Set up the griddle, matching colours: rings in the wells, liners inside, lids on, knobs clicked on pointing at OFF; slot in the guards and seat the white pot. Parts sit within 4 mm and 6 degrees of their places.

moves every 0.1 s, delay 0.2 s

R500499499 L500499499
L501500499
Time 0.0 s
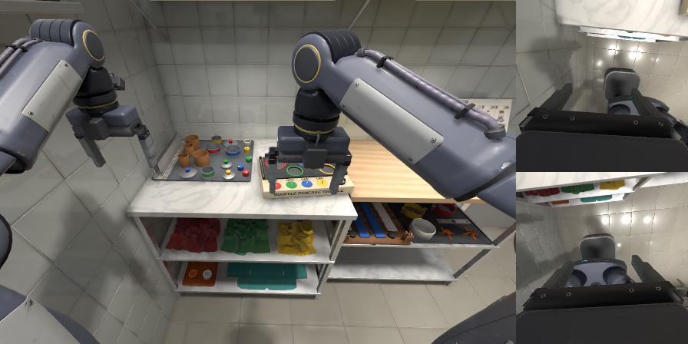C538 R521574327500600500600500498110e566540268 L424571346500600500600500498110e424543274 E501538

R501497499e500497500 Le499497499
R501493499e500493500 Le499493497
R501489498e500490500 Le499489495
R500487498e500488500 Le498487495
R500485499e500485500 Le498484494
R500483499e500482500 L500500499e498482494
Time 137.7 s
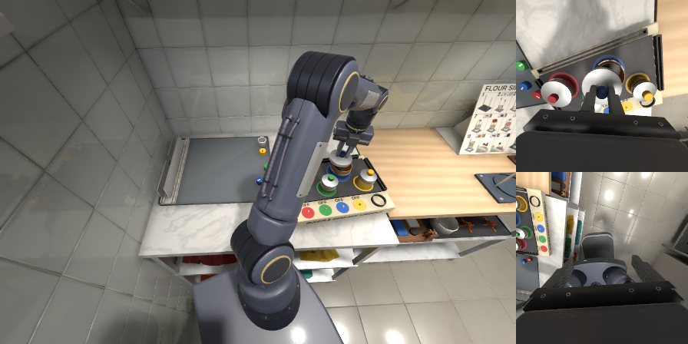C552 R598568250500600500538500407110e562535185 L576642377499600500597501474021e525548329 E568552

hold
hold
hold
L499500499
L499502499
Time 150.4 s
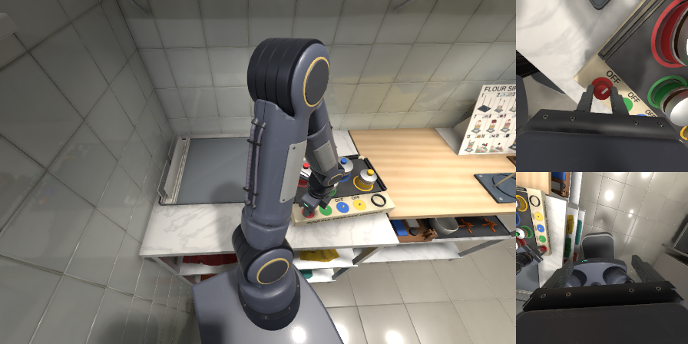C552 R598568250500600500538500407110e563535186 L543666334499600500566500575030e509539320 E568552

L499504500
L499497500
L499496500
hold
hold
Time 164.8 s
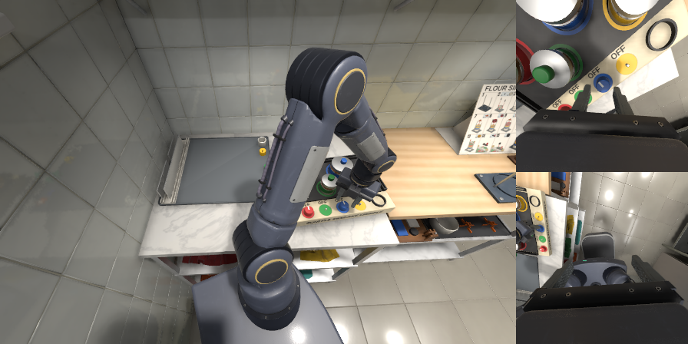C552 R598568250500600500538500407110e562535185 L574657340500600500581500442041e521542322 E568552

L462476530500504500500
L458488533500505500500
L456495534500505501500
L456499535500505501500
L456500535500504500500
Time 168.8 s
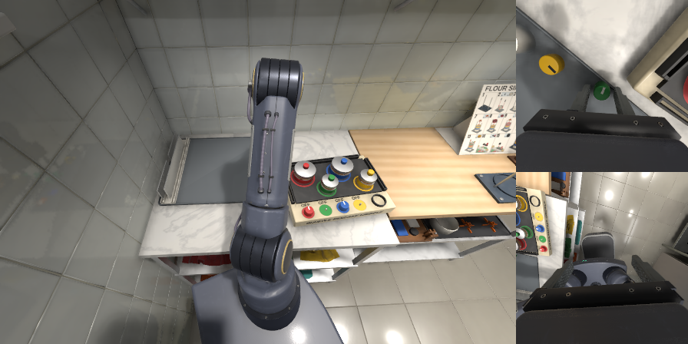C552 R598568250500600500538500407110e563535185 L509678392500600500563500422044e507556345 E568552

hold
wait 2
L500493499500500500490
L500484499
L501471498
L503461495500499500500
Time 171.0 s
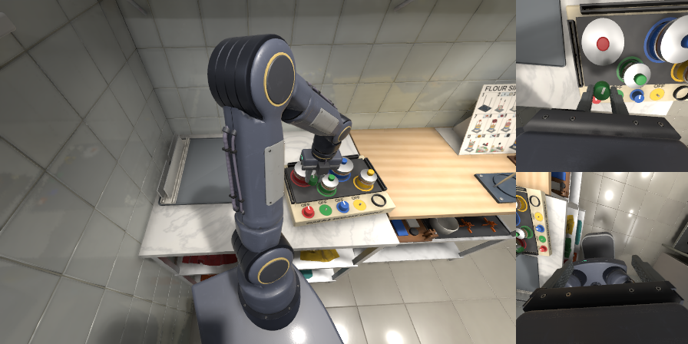C552 R598568250500600500538500407110e563535185 L546646350500600501600500509030e497537316 E568552

L518528478500485499500
L510525487500491499500
L503516495500496500500
L499508499
hold
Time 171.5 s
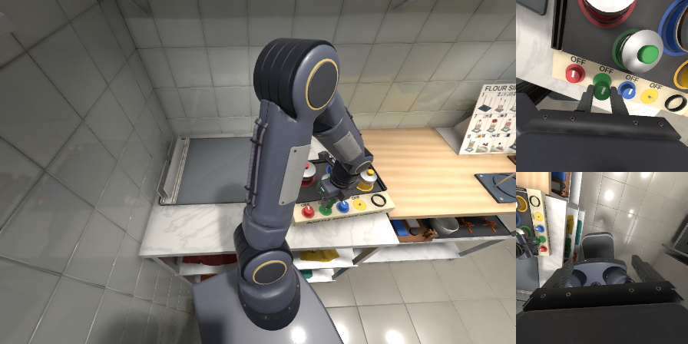C552 R598568250500600500538500407110e562535185 L558658337500600500592500539030e512539318 E568552

hold
hold
L500500499
L500502499
L500504499
L499505499
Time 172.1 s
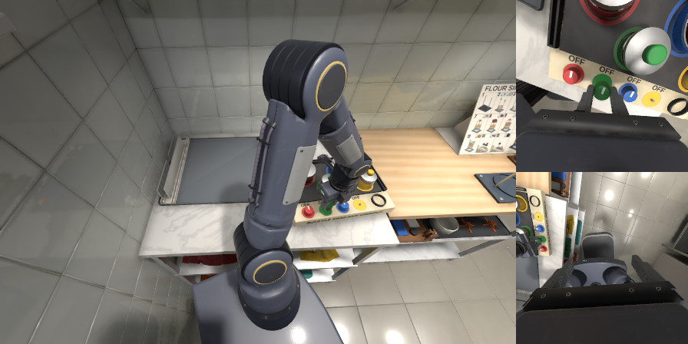C552 R598568250500600500538500407110e562535185 L558660337500600500591500540030e514539319 E568552

L499506499
L499506499
L499505500
L499505500500499499500
L499506499
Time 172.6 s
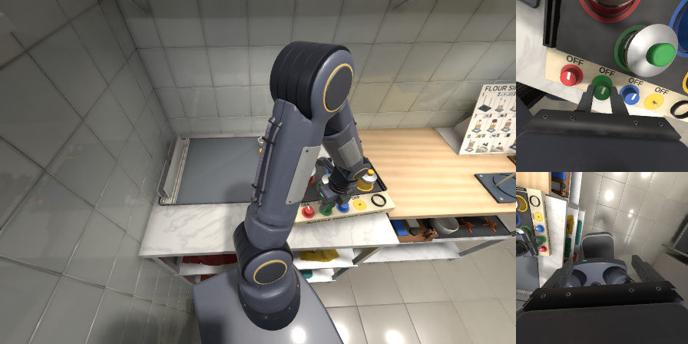C552 R598568250500600500538500407110e562535185 L558663336500600500591500540030e517540320 E568552

L499505499
L500505499
L500505499
L499499499
hold
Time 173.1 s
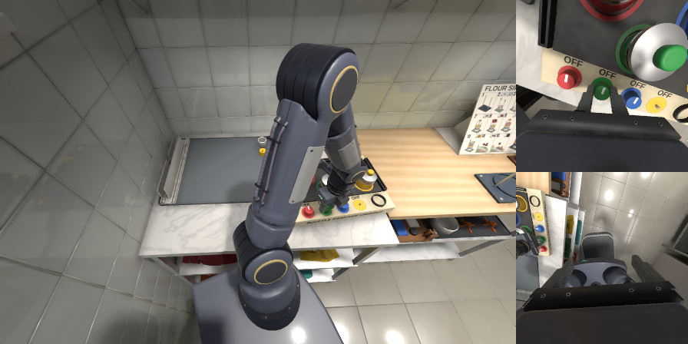C552 R598568250500600500538500407110e562535185 L558666337501600500591499541030e519541321 E568552

L500500499
hold
hold
hold
L500503499
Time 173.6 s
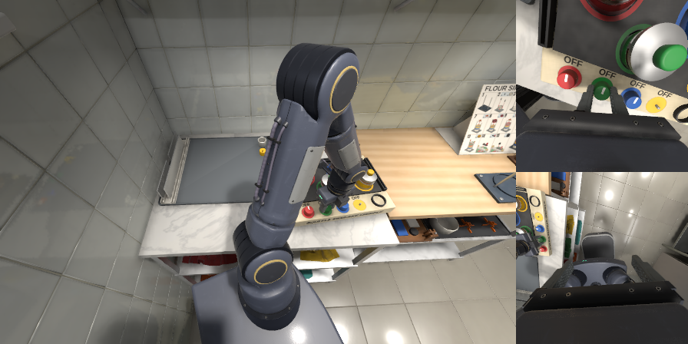C552 R598568250500600500538500407110e563535185 L558666336501600500591499541030e519541320 E568552

L500507499
L500511499
L500514499
hold
L500512499
L500505499
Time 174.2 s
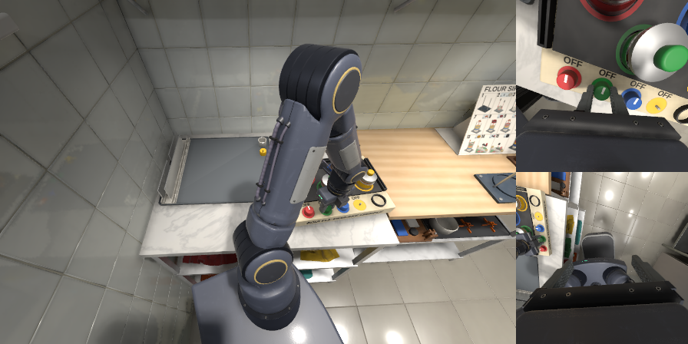C552 R598568250500600500538500407110e563535185 L559667337501600500591499541030e521542321 E568552

L500498499
L500497499
hold
hold
hold
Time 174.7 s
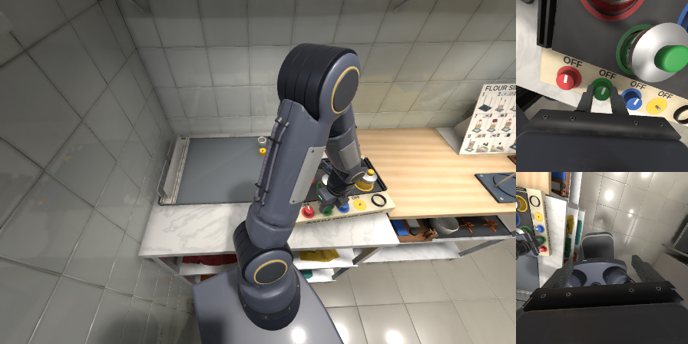C552 R598568250500600500538500407110e563535185 L558666336501600500591499542030e519541320 E568552

L499499499500500500500
hold
hold
hold
L499499499500500500512
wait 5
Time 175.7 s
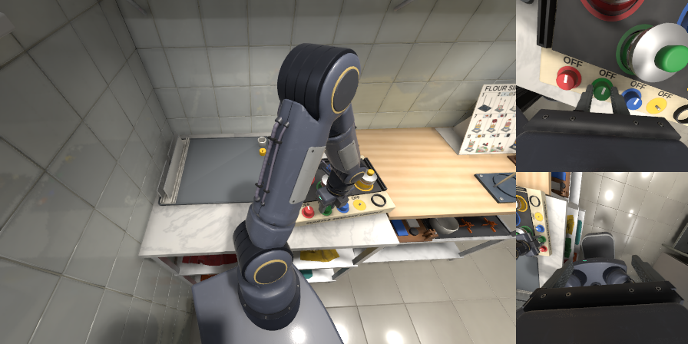C552 R598568250500600500538500407110e562535185 L558667336501600500591499542040e519541320 E568552

hold
L500494499
L500486500
L497472504500500500503
L493461509
L485457520500499500500
L477461531
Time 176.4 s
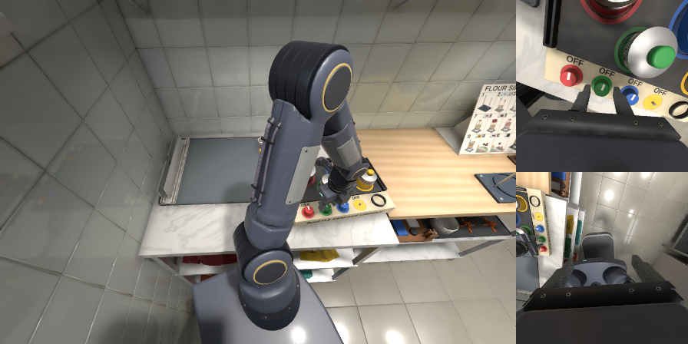C552 R598568250500600500538500407110e562535185 L558661337501600500591499542042e514539319 E568552

L471471540500498500500
L468479544500498500500
L467486547500497501500
L466490548
L466494548500498501500
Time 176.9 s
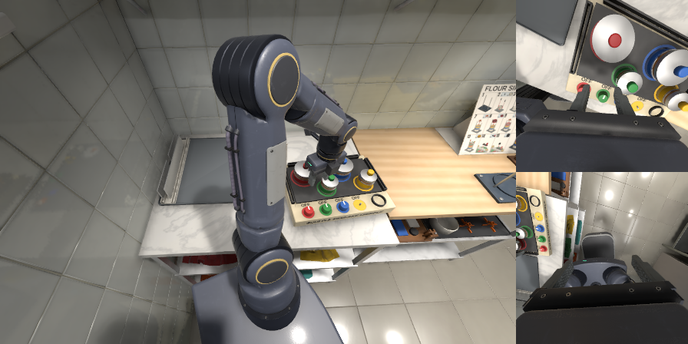C552 R598568250500600500538500407110e563535185 L548644351502600500590498543045e497537315 E568552

L465497548500497500500
L465500549501497500500
L466502547501498500500
L466504546501498501500
L466508546500498500500
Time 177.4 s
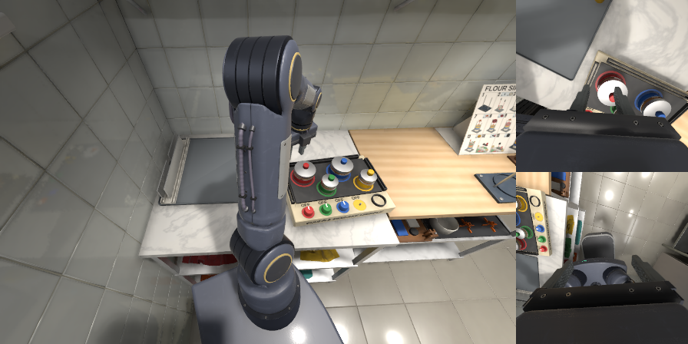C552 R598568250500600500538500407110e563535185 L529641379501600500588499548045e501539320 E568552

L467514546500498500500
L468520545501497500500
L471528540
L475536535501498500500
L482542525501498500500
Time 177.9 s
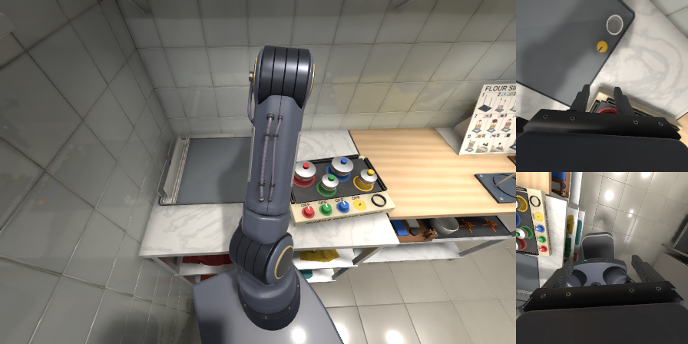C552 R598568250500600500538500407110e563535185 L512647403501600499586500551045e509548336 E568552

L488544516
L494535507501499500500
L498524502
L500511499
L500503499
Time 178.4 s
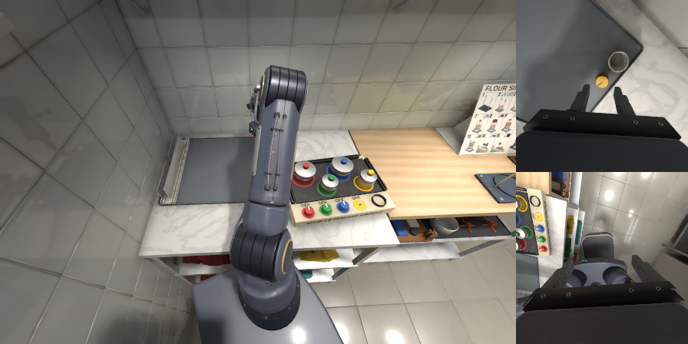C552 R598568250500600500538500407110e563535184 L503667415500600500584500554045e511564351 E568552

hold
hold
L500506498
L500514498500500501500
L500517498
L499515499
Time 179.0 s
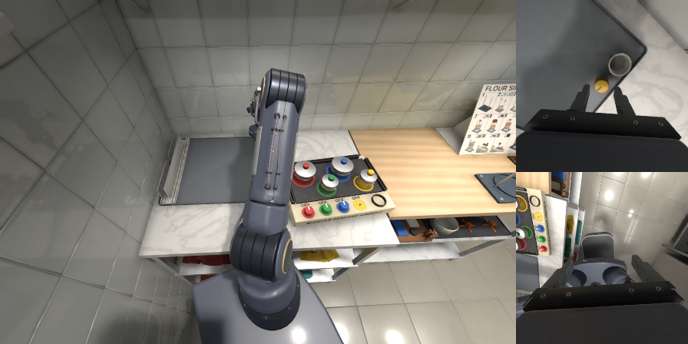C552 R598568250500600500538500407110e563535185 L503671415500600500584499554045e511566353 E568552

L499509499
hold
hold
L500498499500500500482
hold
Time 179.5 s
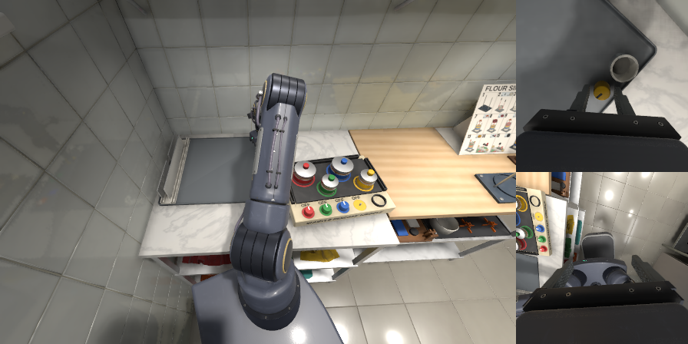C552 R598568250500600500538500407110e563535184 L503678415500600500584500554045e512569355 E568552

hold
hold
hold
hold
hold
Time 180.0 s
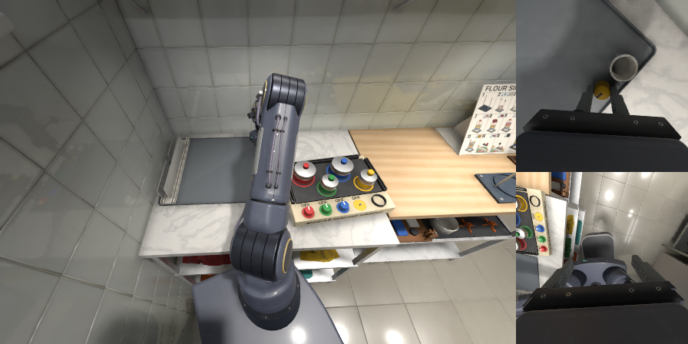C552 R598568250500600500538500407110e563535184 L504678415500600500584500554031e512569355 E568552

hold
L500492499500500500490
L500483498
L502469497
L505458494500502500500
L512452488500509500500
L519450482500518500500
L525457477500526500500
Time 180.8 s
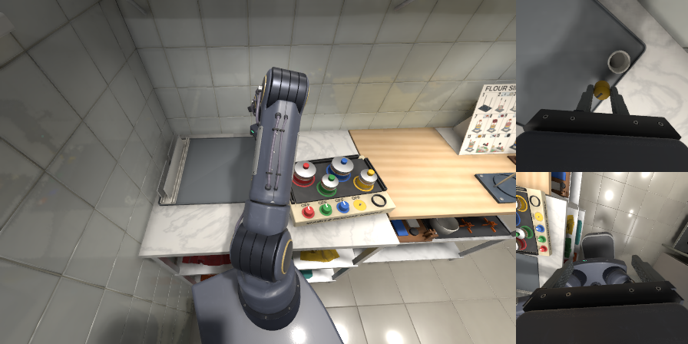C552 R598568250500600500538500407110e563535184 L505667414499600500585500553031e512563350 E568552

L530464473499532500500
L534472469499535500500
L535478468500535500500
L537483467500536500500
L538487466499536500500
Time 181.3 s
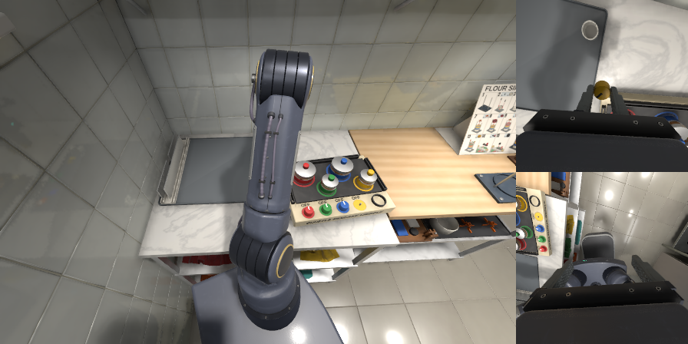C552 R598568250500600500538500407110e563535185 L516648405499600500599500516030e509548336 E568552

L539491465499535500500
L539493465500535499500
L540495464500535499500
L539497465500535500500
L538499466500534500500
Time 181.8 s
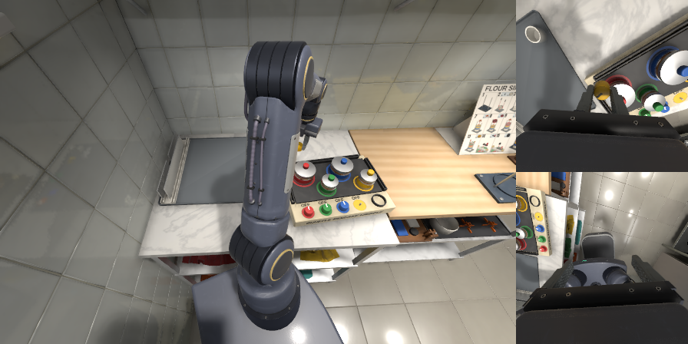C552 R598568250500600500538500407110e563535185 L538641386500600500585500448030e506542326 E568552

L538499466500534500500
L540499464499535500500
L540499464500536500500
L538500465500535499500
L538500466500534499500
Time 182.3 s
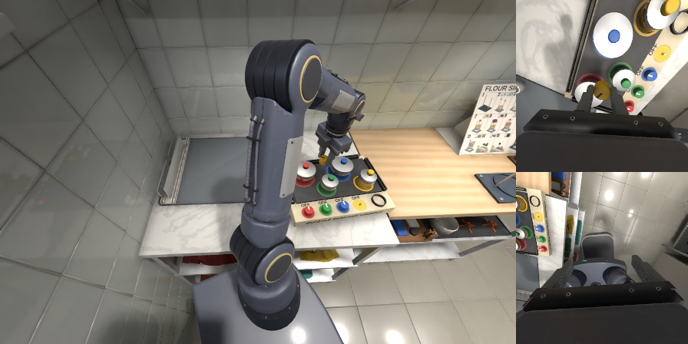C552 R598568250500600500538500407110e563535185 L559640369500600500538500408030e508541324 E568552

L539502466500535500500
L538506466500535500500
L536515467500535500500
L532524471500533499500
L524534478500527499500
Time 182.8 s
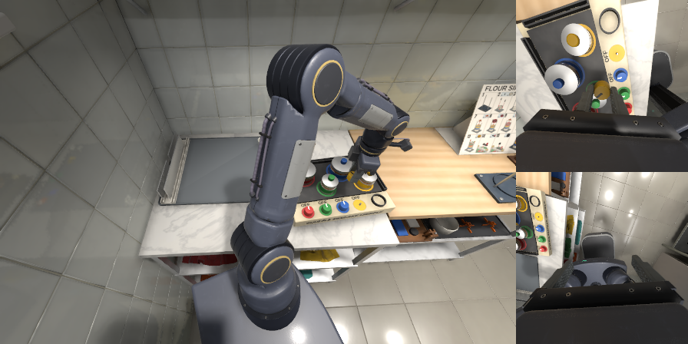C552 R598568250500600500538500407110e562535185 L579642351500600500476500403030e517543325 E568552

L514537487500518499500
L506531493500510500500
L502520497500504500500
L500509499
hold
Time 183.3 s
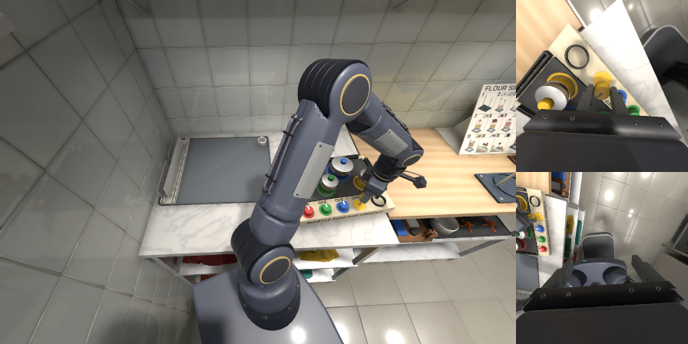C552 R598568250500600500538500407110e562535185 L590657342500600500439500421030e530550329 E568552

hold
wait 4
L499500500
hold
hold
L499499499
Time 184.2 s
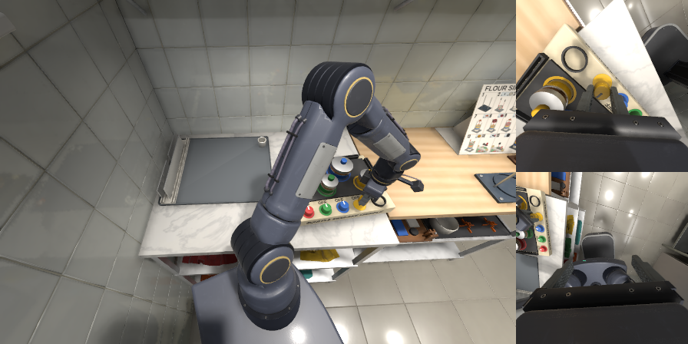C552 R598568250500600500538500407110e562535185 L590660342500600500438500421030e531551330 E568552

hold
L499501499
L499504499500501500500
L499505499
L499505499
L499505499
L499505500
L499505500
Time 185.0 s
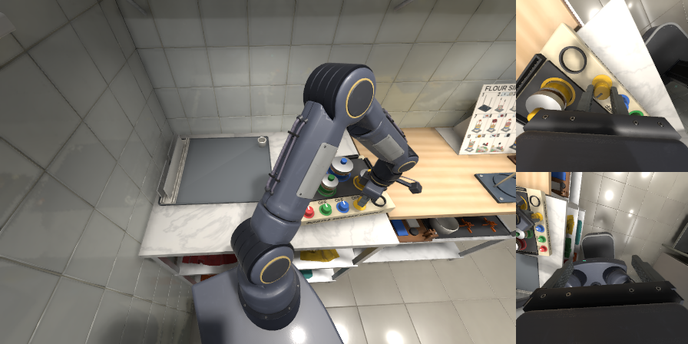C552 R598568250500600500538500407110e562535185 L590662342500600500438500422030e532551330 E568552

L500505500
L500505499
L499505499
L499506499
L499504499
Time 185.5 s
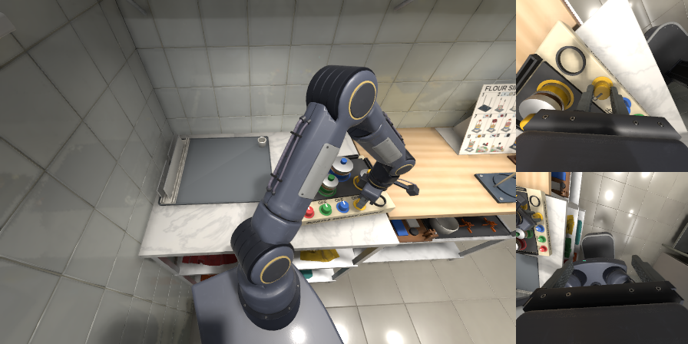C552 R598568250500600500538500407110e562535185 L590665342500600500438500422030e534553331 E568552

L499499499
hold
hold
hold
hold
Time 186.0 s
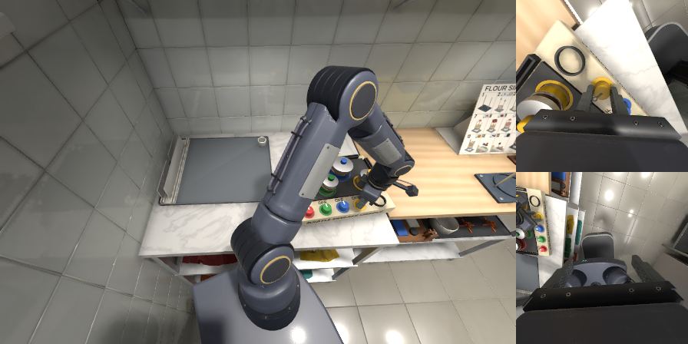C552 R598568250500600500538500407110e562535185 L590666342500600500438500422030e534553331 E568552

hold
L500504500
L499508499
L499511499
L499514499
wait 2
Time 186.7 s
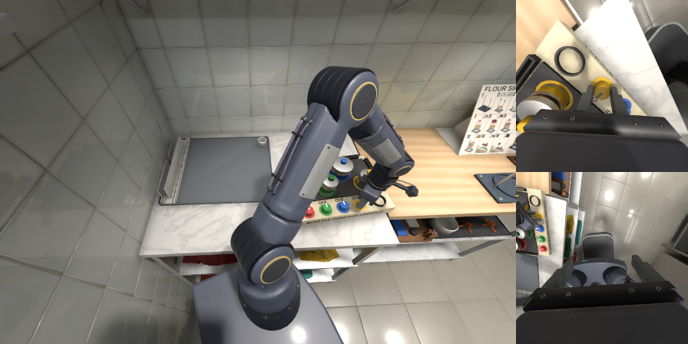C552 R598568250500600500538500407110e563535185 L591666342501600500438501422030e535553331 E568552

L499506499
L499499499
L499498499
hold
hold
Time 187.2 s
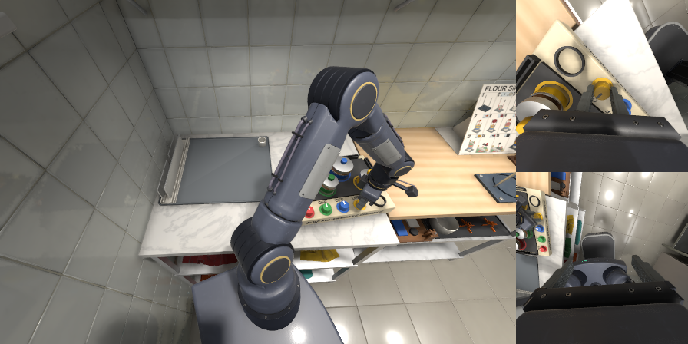C552 R598568250500600500538500407110e562535185 L590666342500600500438500422030e534553331 E568552

hold
L499498499500500500511
hold
hold
hold
hold
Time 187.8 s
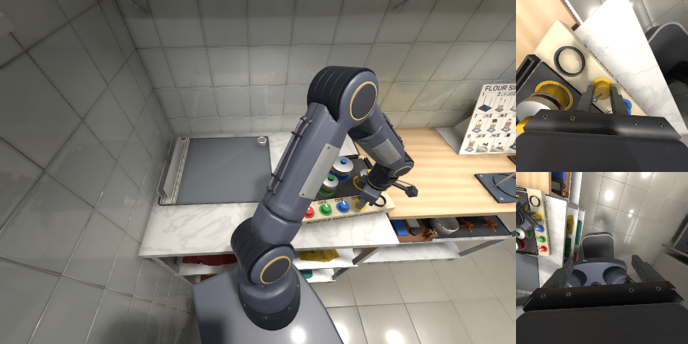C552 R598568250500600500538500407110e562535185 L590666342501600500438501422030e534553331 E568552

hold
L499498500
L499493500
L499485500500500500473
L494472500
L487460503500499500500
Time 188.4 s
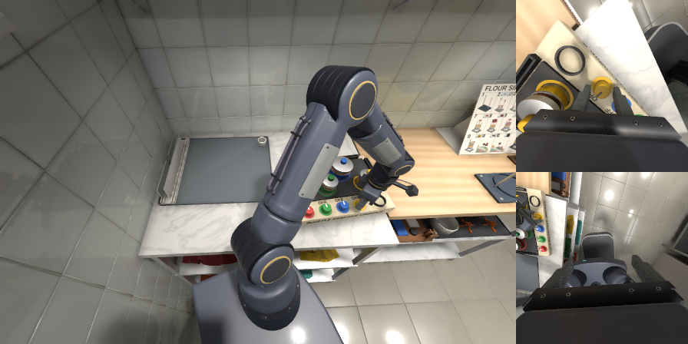C552 R598568250500600500538500407110e562535185 L590665342500600500438500422041e533552331 E568552

L473459506500496500500
L461463510500492500500
L452473513500486500500
L447481515500482500500
L444488515500479500500
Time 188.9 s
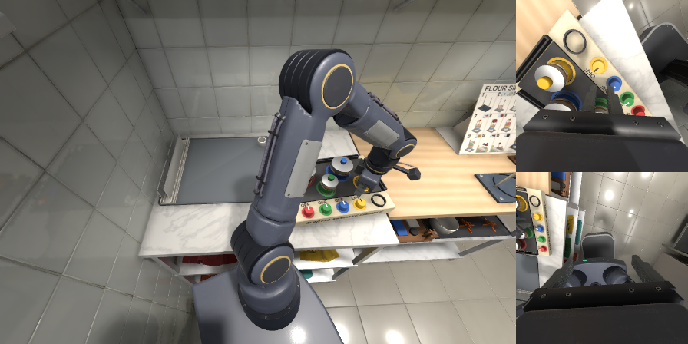C552 R598568250500600500538500407110e562535185 L580648344501600500442501418014e518544326 E568552

L445491514499479501500
L444494515499478501500
L444497516500478500500
L445499515500478500500
L444499515500478501500
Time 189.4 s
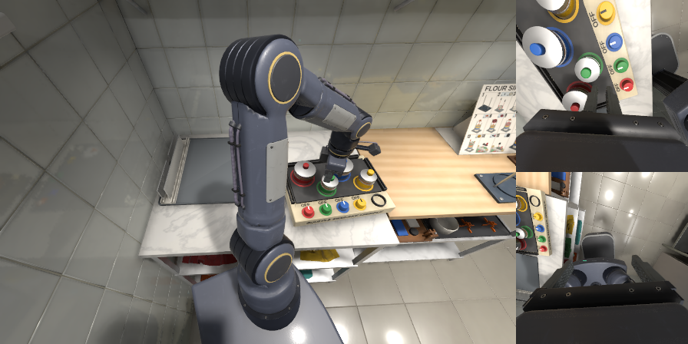C552 R598568250500600500538500407110e563535185 L552641352501600500475500403014e497538318 E568552

L443499515500477501500
L443500515500478501500
L444500515500479500500
L444499515500478500500
L445499515500478500500
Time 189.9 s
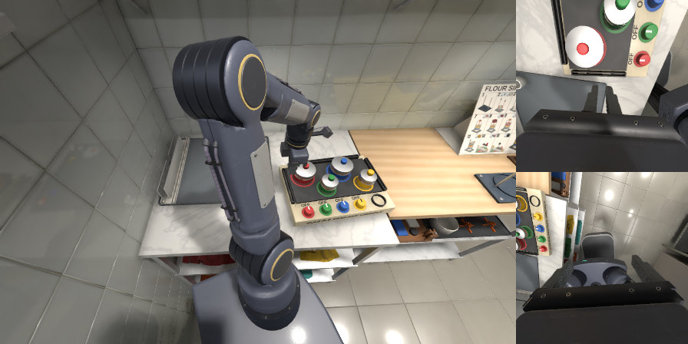C552 R598568250500600500538500407110e563535185 L527641359501600500511500401014e487536309 E568552

L445499515500478501500
L443500515500478501500
L444500515500478501500
L444500515500478501500
L445500515501478500500
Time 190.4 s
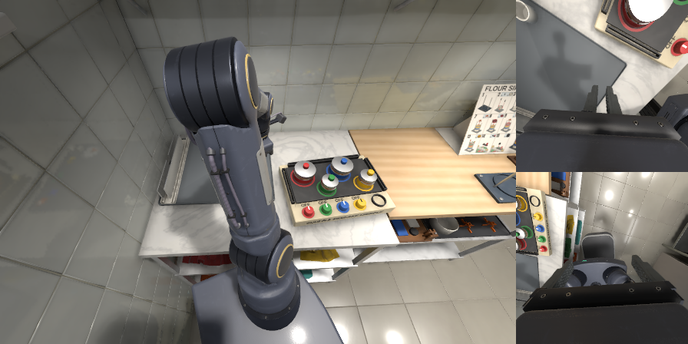C552 R598568250500600500538500407110e563535185 L498641368501600500548499412014e486535307 E568552

L443501515501478500500
L443502515500478501500
L443503515500478501500
L445503515500478500500
L444504515500478500500
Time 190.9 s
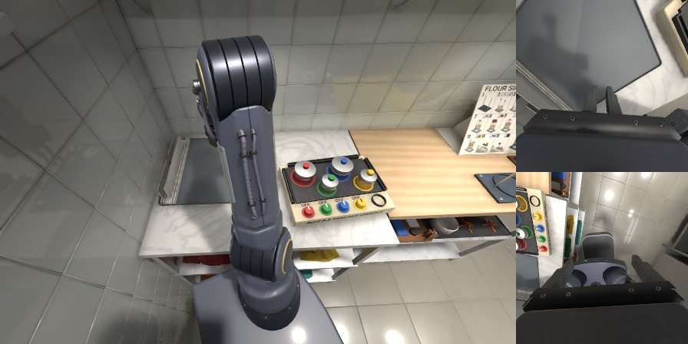C552 R598568250500600500538500407110e563535185 L466642377501600500581499441014e492538318 E568552

L444505515500478501500
L444506515501478501500
L446507514501479500500
L445511514501480500500
L448514514500482500500
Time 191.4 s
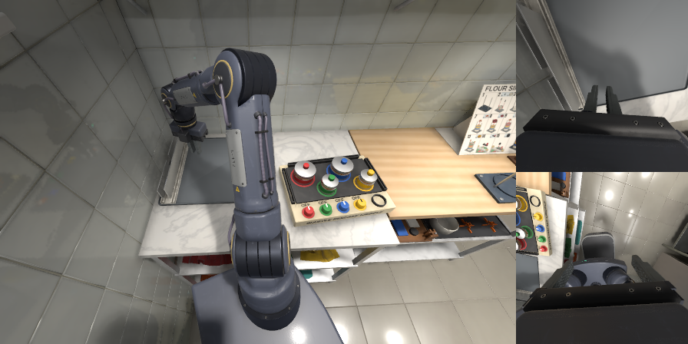C552 R598568250500600500538500407110e563535185 L438644384500600499597500476014e491551339 E568552

L453518512500486501500
L460522510500491501500
L476521506
L489516502501499500500
L498507500
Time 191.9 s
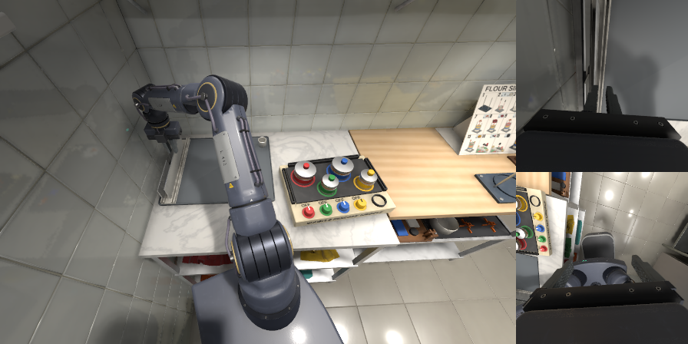C552 R598568250500600500538500407110e563535185 L413653391500600499600500504014e477571353 E568552

hold
hold
hold
hold
hold
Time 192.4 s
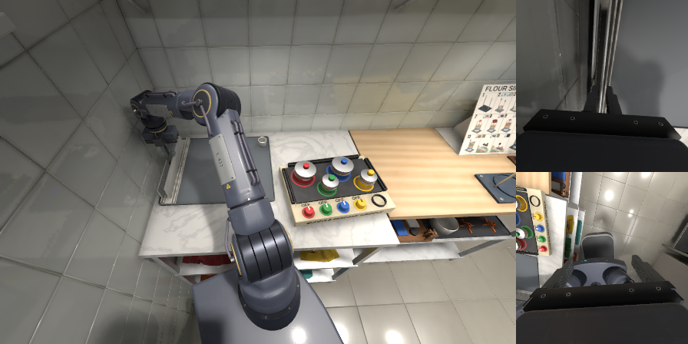C552 R598568250500600500538500407110e563535185 L410657392500600500600500505014e474575354 E568552

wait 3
L501504498
L501511498
L501518499
L500522499
L499519499
L499513499
